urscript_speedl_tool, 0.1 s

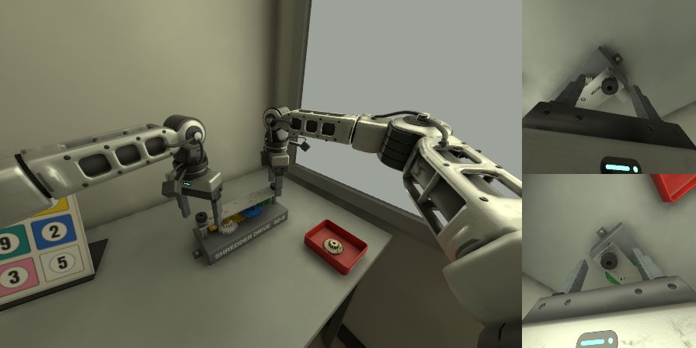R 44 295 484, 0 100 0, 17 0 -99, 80. L -148 294 335, 0 100 0, -96 0 29, 80. Base. Camera 414, 0 47 88, 100 0 0

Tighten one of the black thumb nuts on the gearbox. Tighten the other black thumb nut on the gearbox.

speedl(in_tool([0.001, -0.002, -0.020, 0.00, 0.00, 0.00]), a=5) # right
rq_move(69) # right
speedl(in_tool([0.001, 0.000, -0.020, 0.00, 0.00, 0.00]), a=5) # left
rq_move(69) # left
set_base([0.000, 0.000, 0.00])
